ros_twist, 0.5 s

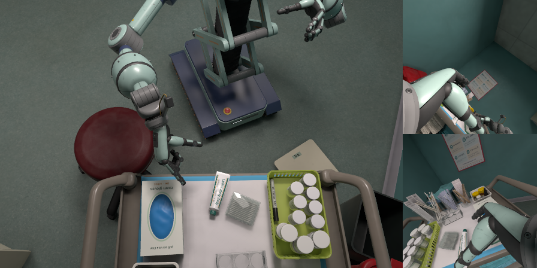R 697 -466 961, 51 63 -59, 69 -71 -15, 72, tips 15 -12 123, 15 106 124, 6 43 74, -10 40 66. L 443 -36 1087, 20 -98 5, -96 -21 -20, 96, tips 15 12 123, 21 -106 124, 4 -106 125, -13 -107 122. Camera 936 -530 1776, -35 14 -93, 37 93 0

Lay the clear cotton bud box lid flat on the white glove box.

right_twist: {linear: {x: 0.144, y: 0.059, z: -0.126}, angular: {x: -0.44, y: 0.13, z: 0.00}}
right_gripper: {position: 0.072}
right_thumb: {thumb_x: 0.000, thumb_y: 0.000, thumb_z: 0.000}
right_index: {index_x: 0.000, index_y: 0.000, index_z: 0.000}
right_middle: {middle_x: 0.000, middle_y: 0.000, middle_z: 0.000}
right_ring: {ring_x: 0.000, ring_y: 0.000, ring_z: 0.000}
left_twist: {linear: {x: 0.000, y: 0.000, z: 0.000}, angular: {x: 0.00, y: 0.00, z: 0.00}}
left_gripper: {position: 0.096}
left_thumb: {thumb_x: 0.000, thumb_y: 0.000, thumb_z: 0.000}
left_index: {index_x: 0.000, index_y: 0.000, index_z: 0.000}
left_middle: {middle_x: 0.000, middle_y: 0.000, middle_z: 0.000}
left_ring: {ring_x: 0.000, ring_y: 0.000, ring_z: 0.000}
